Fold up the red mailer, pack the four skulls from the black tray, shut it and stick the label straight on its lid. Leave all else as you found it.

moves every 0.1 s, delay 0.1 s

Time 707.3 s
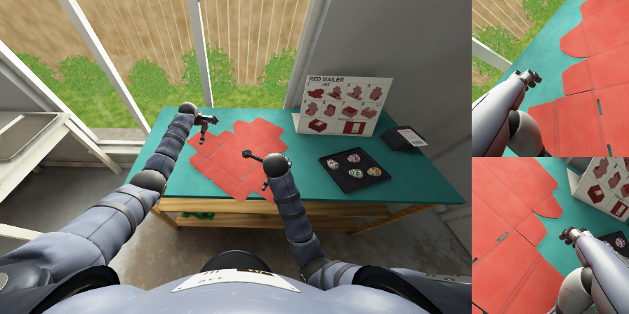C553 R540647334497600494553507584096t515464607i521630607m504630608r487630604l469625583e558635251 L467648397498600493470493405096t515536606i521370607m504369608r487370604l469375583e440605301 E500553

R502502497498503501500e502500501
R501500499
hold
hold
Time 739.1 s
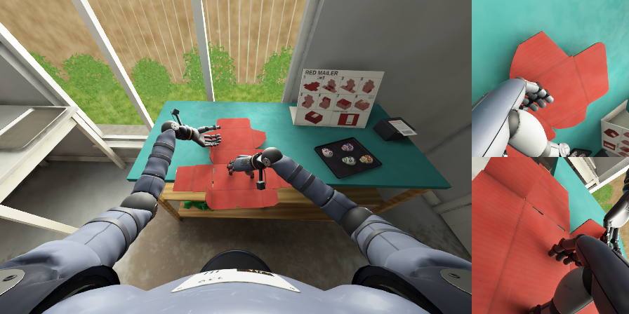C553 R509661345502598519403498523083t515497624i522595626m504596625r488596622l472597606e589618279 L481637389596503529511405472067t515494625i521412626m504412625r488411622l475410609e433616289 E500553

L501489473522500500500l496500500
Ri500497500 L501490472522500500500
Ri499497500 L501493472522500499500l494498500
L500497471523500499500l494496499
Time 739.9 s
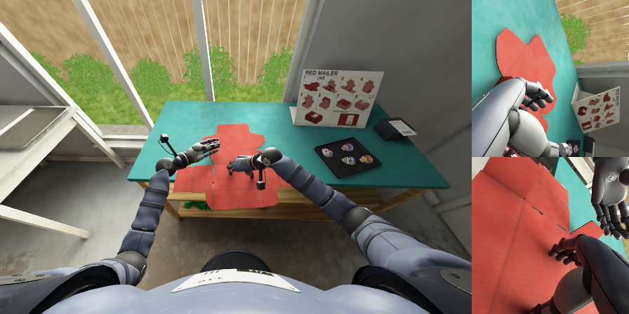C553 R509661345503598519403498523083t514497625i522595625m504596625r488596622l472597606e589618279 L482628363596485524512446417067t515494625i521412626m504413625r488411622l472410609e429633254 E500553

L500508476522500500500e499503472
Ri499498501 L500511477521500500500e507504476
L500512478520500500500e514504480
L501512479520500500500e516503483
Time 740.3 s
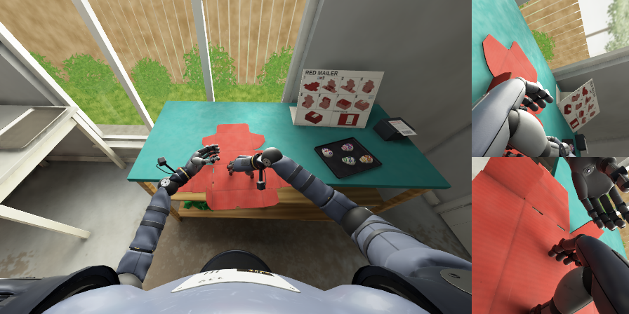C553 R509661344502598519403498523083t514497624i521595626m504596625r488596622l472597606e589618279 L482631350596478518513476404067t515494625i521412626m504413625r488411622l472410609e430635241 E500553

L501508483519500500500e514502489
Ri499499500 L500500493513500501500e505501498
L499490505507500501500e495499506
L499483514e483497514
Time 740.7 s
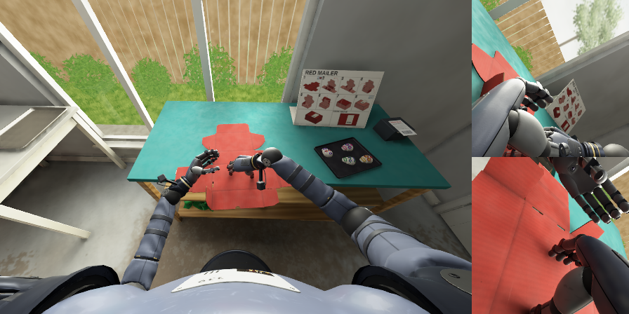C553 R509661344502598519403498523083t514498624i521595626m504596625r488596622l472597606e589619279 L482631344596476513513500401067t515494625i521412626m504413625r488411622l472410609e435636236 E500553

Ri499499500 L497479516e479496514
L488476507e477495505
L484478499e478495497
L489489499e488497497
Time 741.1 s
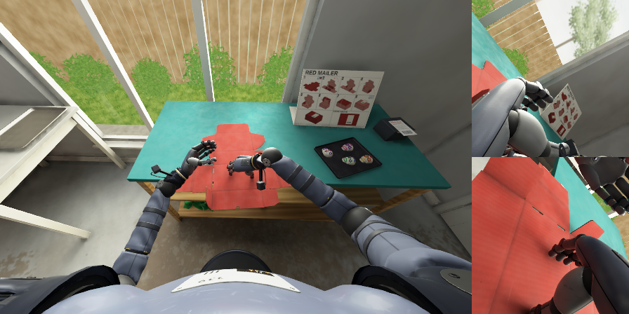C553 R509661344502598519403498523083t514497624i521595626m504596625r488596622l472597606e589618279 L479621347596476512513501401067t515494625i521412626m504413625r488411622l472410609e426634240 E500553

L497497502e498499499
Rt513511501 L500501503500500499500e501500500
hold
Ri499500499
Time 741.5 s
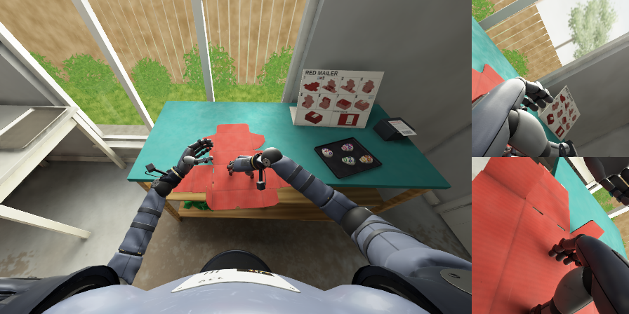C553 R509661344502598519403498523083t514498624i521595626m504596625r488596622l472597606e589618279 L477619347596475512513501401067t515494625i521412626m504413625r488411622l472410609e423634239 E500553

hold
Ri499500500
L500502504
hold
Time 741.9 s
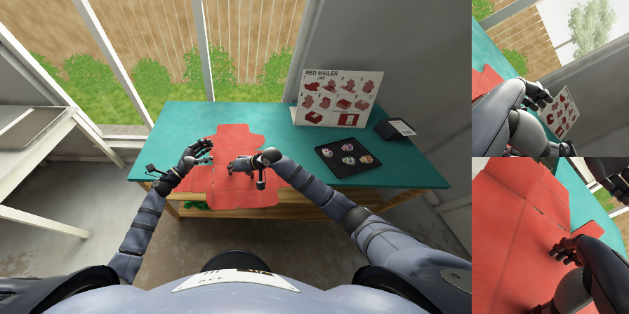C553 R509661344503598519403498523083t514497624i521596625m504596625r488596622l472597606e589618279 L477619347596475512513501401067t515494625i521412626m504413625r488411622l472410609e423634239 E500553

L500502503
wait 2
L498508487508499511500t500502500i500498500m500497500r500498500l500499500
R502517498 L496514471516498521500t500505500i500495500m500495500r500495500l500497499
R502514499498499502500 L496515465518498523500r500496500l500496499
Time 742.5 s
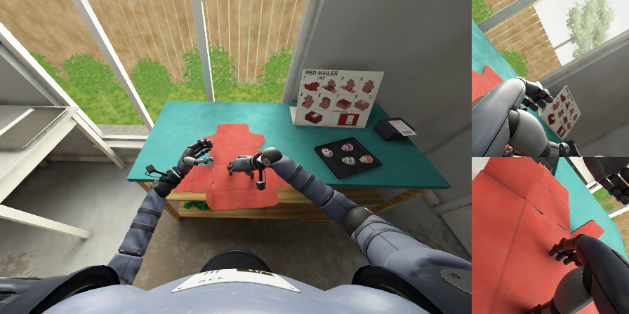C553 R509661344503598518403498523083t514498624i521596625m504596625r488596622l472597606e589618279 L477621344598481512513507401067t515495625i521412626m504412625r488411622l472410609e423634237 E500553

R504509501498496502500 L497515466518499523500t500504500i500496500m501496500r500496500l500496499
R510503504499494502500 L498516466518499524500t500503500i500497500m501497500r500497500
R517499505498494503500i501499500 L500515465518499524500t500503500i500497500m500497500r500497500l500497499
R529499505497497503500i501500500 L507515465518499523500e502492467
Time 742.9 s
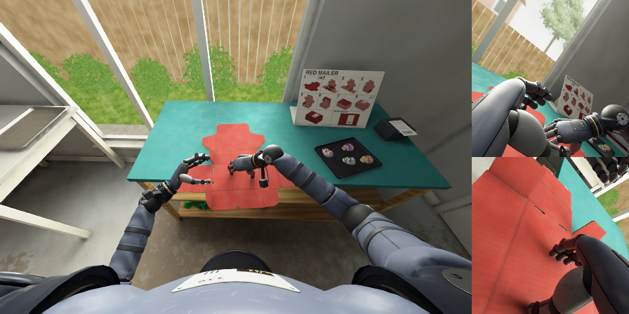C553 R511661345502599517401499517078t522503625i520596625m504596625r488596622l472597606e591617280 L475628328598514514507539408078t515500625i521406626m504407625r488406622l473406607e422632221 E500553

R541500505497499502500t500499500 L515515466519499523500
R543501504497500501500t498497500 L523515466519499524500m500499500r500499500
R538503504497500500500t492493500 L528516467518499524500
R523507503498500500500t491491500 L530517468518498523500e513488468
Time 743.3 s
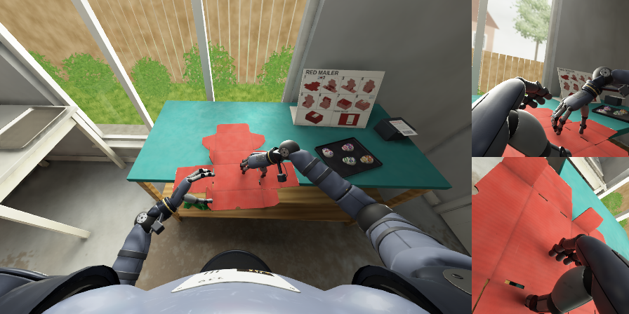C553 R526660346500599512401498514073t526508625i521596625m504596625r488596622l472597606e599613278 L481636312587543524490563423082t515502625i521405626m504405625r488404622l472403606e426628206 E500553

R508513501t489490499 L529518469518498523500e506486471
R502519500t490489498 L527523475517499521500e501489479
R504523500t489489498 L526530484515499519500e499494490
R506523501t489490498 L524541496511499515500e503503503
